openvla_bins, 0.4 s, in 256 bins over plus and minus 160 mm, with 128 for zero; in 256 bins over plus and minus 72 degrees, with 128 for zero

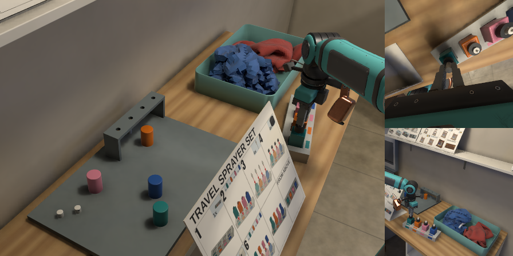R 315 -26 1159, -5 77 63, 61 -48 63, 15. Base. Camera 824, 5 -77 -63

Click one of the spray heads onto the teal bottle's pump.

128 129 129 128 127 128 19 128 128 128
